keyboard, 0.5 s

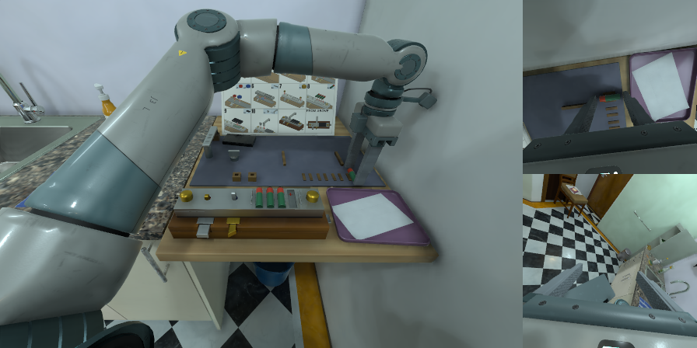R -73 -94 -271, -86 50 -4, -34 -52 78, 128. L 250 328 416, -1 100 0, -1 0 -100, 63. Base. Head 22 39. Camera 349, 0 63 78, 100 0 0

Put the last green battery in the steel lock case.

L> r1 x27
